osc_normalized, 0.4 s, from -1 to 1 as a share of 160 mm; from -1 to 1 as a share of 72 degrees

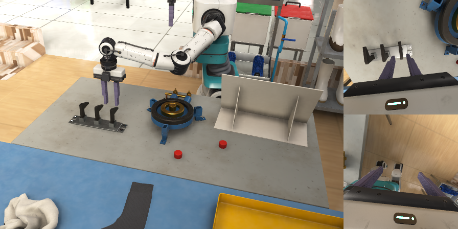R 266 -150 1091, 0 0 -100, 0 -100 0, 128. L 497 527 931, 0 2 -100, -98 20 1, 40. Base. Camera 197 1797 1722, 2 -83 -55, -100 -4 3

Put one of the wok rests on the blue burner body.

[0.000, 0.000, 0.000, 0.000, 0.000, 0.000, -1.00, 0.001, -0.001, -0.016, -0.002, 0.003, -0.003, 0.37, 0.000, 0.000, 0.000]
